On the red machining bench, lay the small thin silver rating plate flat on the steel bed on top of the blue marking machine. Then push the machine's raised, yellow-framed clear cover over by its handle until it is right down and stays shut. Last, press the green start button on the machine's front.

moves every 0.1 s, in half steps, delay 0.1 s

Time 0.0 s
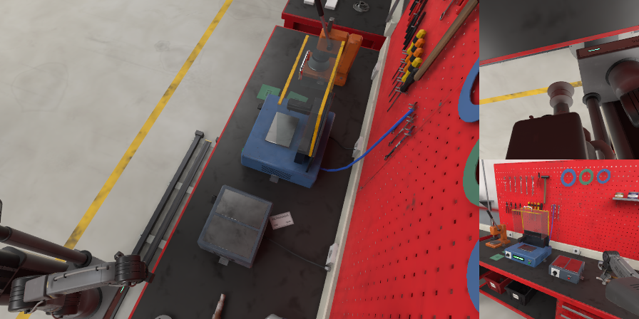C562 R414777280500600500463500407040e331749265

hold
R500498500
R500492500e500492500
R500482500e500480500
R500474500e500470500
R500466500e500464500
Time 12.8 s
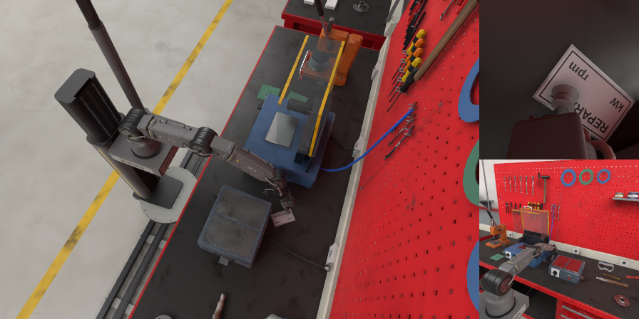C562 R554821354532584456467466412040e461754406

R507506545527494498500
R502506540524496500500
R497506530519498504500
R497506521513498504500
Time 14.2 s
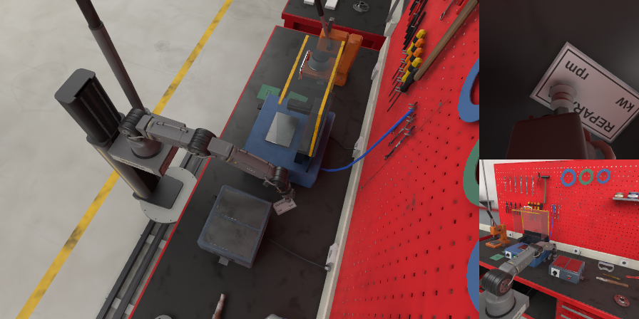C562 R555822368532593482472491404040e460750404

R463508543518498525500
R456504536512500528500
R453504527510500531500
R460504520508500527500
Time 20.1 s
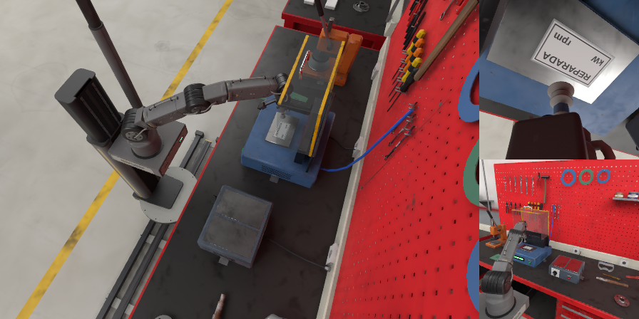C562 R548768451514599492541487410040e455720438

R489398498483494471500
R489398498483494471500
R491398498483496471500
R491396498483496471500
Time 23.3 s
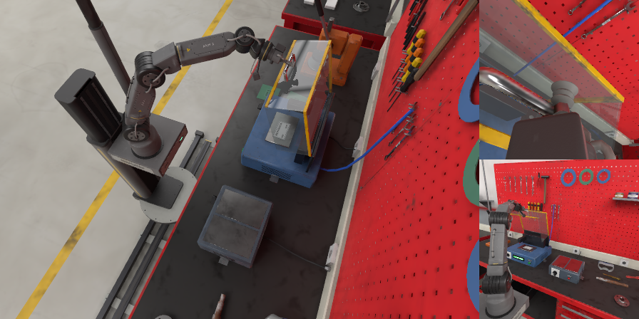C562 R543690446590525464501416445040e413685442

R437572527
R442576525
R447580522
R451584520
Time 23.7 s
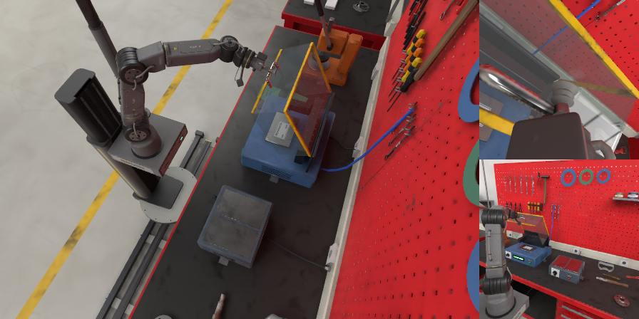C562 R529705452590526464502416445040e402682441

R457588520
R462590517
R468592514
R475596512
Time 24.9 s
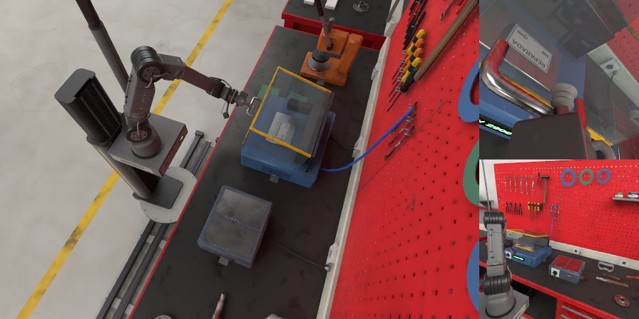C562 R516765457590526464502416445040e418688449

R513554495
R510538495
R510530495
R508524497
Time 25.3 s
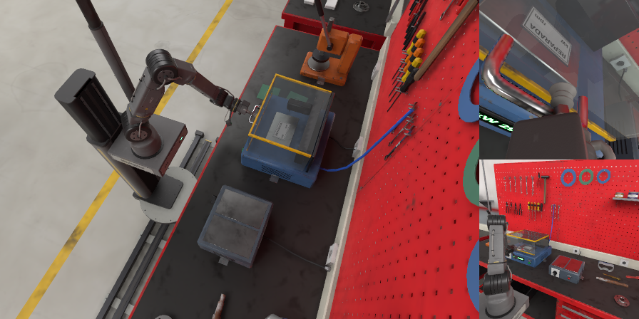C562 R518777456589526464502416445040e428694452

R508520497
R504512498
hold
hold
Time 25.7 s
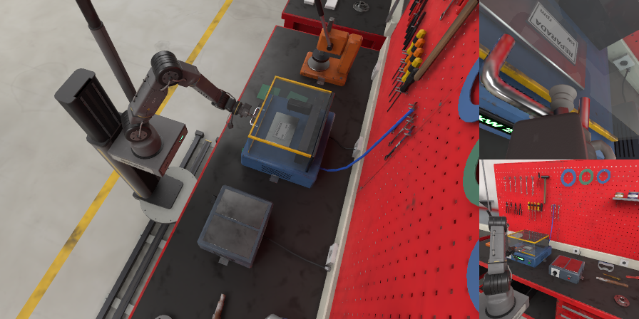C562 R520781456589526464502416445040e431696453

hold
R496482499
R484462499
R449458499499498501500
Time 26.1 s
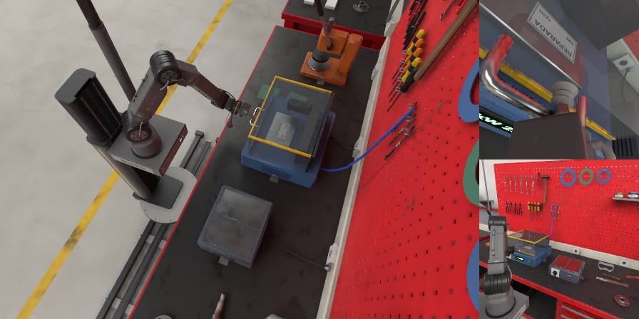C562 R518777456589526464502416445040e427694451

R418478498496498504500
R419516482495498506500
R435550462493498507500
R451572450492498509500
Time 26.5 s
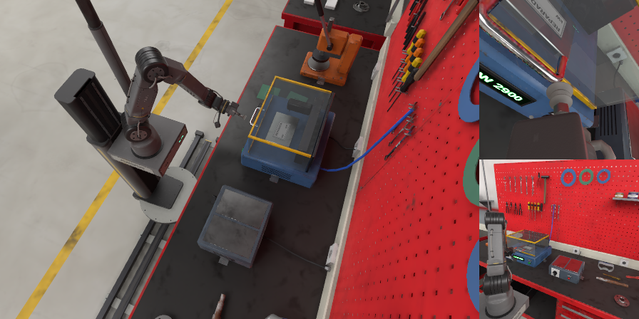C562 R503778453589528465506415448040e420689449

R460580446492498509500
R465584446493498507500
R467584445493496507500
R473576450495496509500
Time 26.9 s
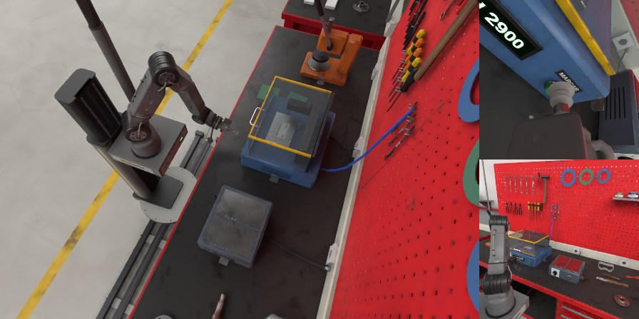C562 R494798439588532465513412454040e432697449

R484566455496498507500
R510546463496500504500
R534528472
R540514480
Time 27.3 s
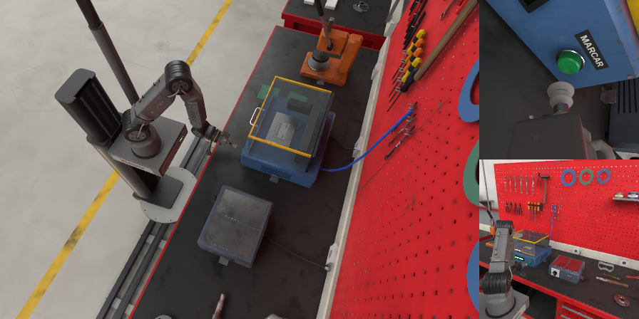C562 R495809431587534465517412456040e442705447

R535508486
R525504490
R518500492
R510498495e499500504
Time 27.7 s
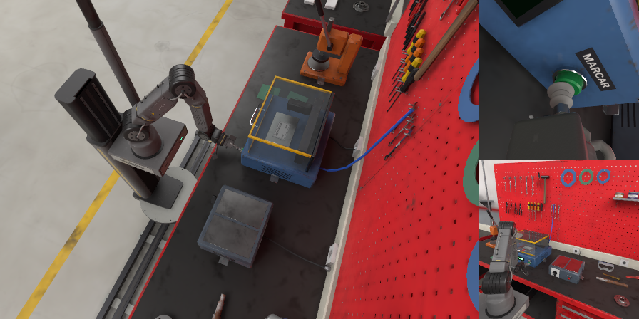C562 R501810429587534464517412456040e444707446

hold
R503500500
hold
hold
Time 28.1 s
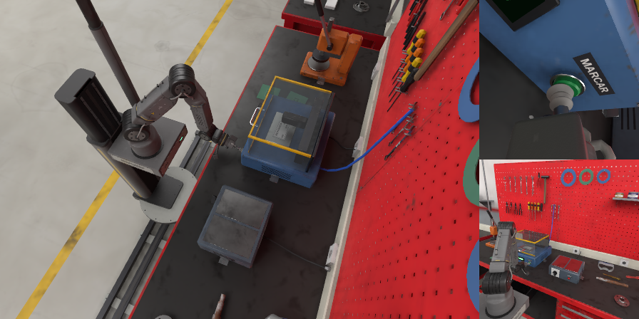C562 R502810429587534465517412456040e444707447

hold
R479492508500500503500
R461484516502500504500
R460472517506500514500
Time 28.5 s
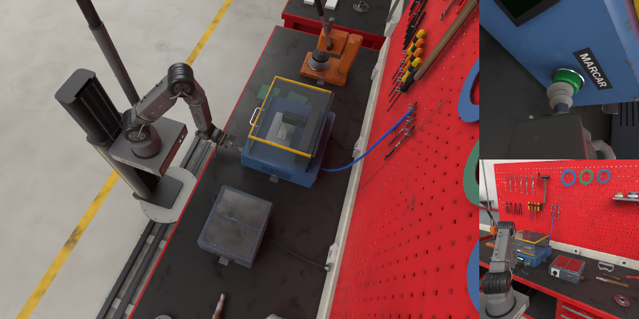C562 R497808430587536465518412456040e441704447

R469462513511500524500
R475456510510500528500
R476454508511500529500
R479456508511500529500
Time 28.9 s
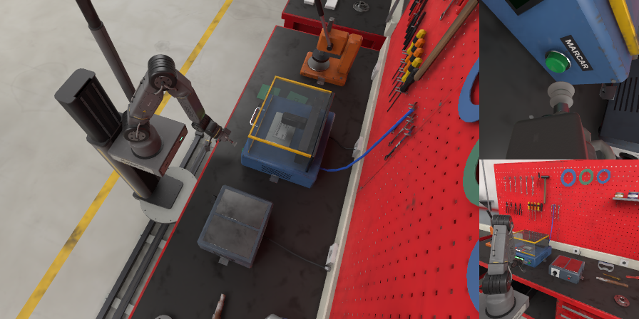C562 R491799433578554468534421449040e423690443

R480460506511500526500
R485468508509500522500
R489476506506500517500
R494486503505500510500
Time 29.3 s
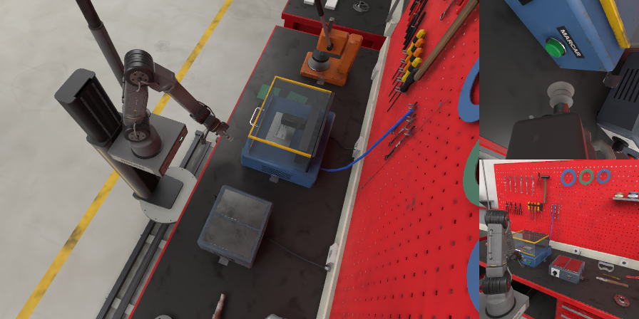C562 R488792434568567472546430445040e411684441

hold
hold
hold
hold
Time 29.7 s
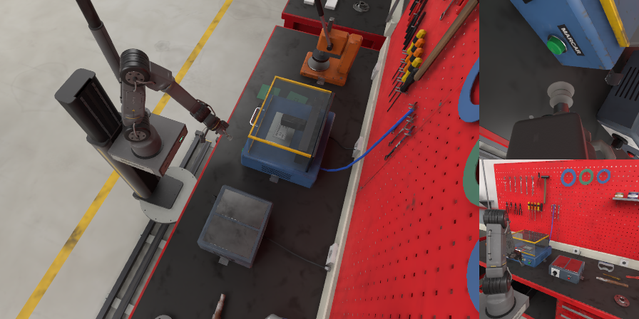C562 R487791434566570473548433444040e407683440

hold
hold
hold
hold
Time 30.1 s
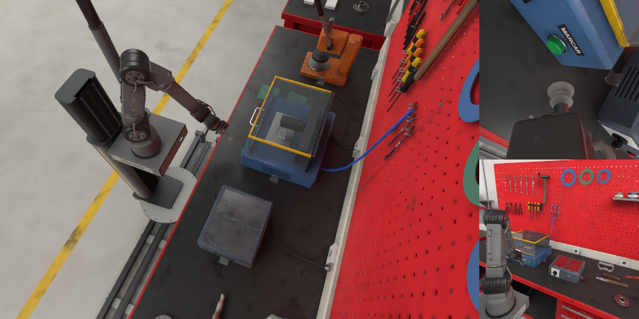C562 R487791434566570473548433444040e407683440

hold
hold
hold
hold
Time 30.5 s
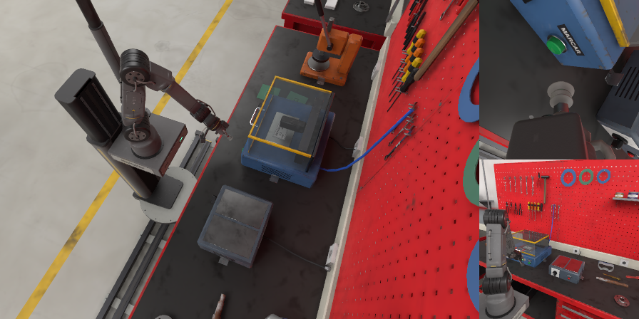C562 R487791434566570473548433444040e407683440

hold
hold
hold
hold
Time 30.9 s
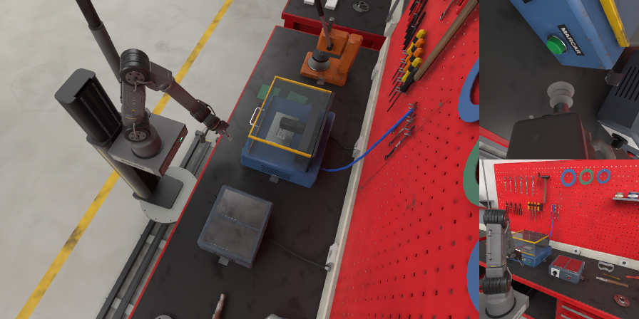C562 R487791434566570473548433444040e407683440

done
